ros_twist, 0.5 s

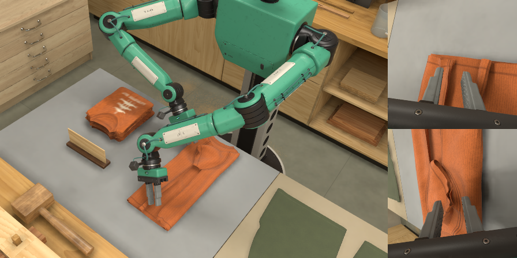R 447 -30 53, 24 68 -69, 8 -72 -69, 29. L 763 37 50, 47 50 -73, 0 -83 -56, 28. Base. Camera 1434 567 1304, -60 -36 -72, -58 81 8

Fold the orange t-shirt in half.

right_twist: {linear: {x: -0.041, y: -0.085, z: 0.094}, angular: {x: -0.47, y: 0.28, z: -0.30}}
right_gripper: {position: 0.043}
left_twist: {linear: {x: -0.063, y: 0.013, z: 0.106}, angular: {x: -0.55, y: 0.10, z: 0.05}}
left_gripper: {position: 0.043}
cmd_vel: {linear: {x: 0.000, y: 0.000}, angular: {z: 0.000}}
